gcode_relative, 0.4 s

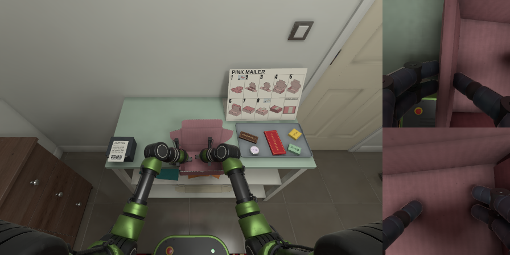R 539 -88 22, 39 -5 -92, 0 -100 6, 54, tips 0 -35 145, 12 36 147, -12 35 146. L 507 51 40, 27 -6 -96, 1 -100 7, 11, tips 0 14 142, 12 -14 144, -12 -14 144. Base. Head 0 54. Camera 106 0 892, 58 0 -81, 0 -100 0

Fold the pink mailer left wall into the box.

T1 G91 G1 X0.0 Y0.0 Z0.0 A0.0 B0.0 C0.0 S37.6
T1 M100 (middle) 0.0 0.0 1.0
T2 G91 G1 X-0.3 Y0.8 Z1.2 A-1.3 B-0.1 C-0.5 S0.0
T2 M100 (thumb) 0.0 -2.7 -1.5
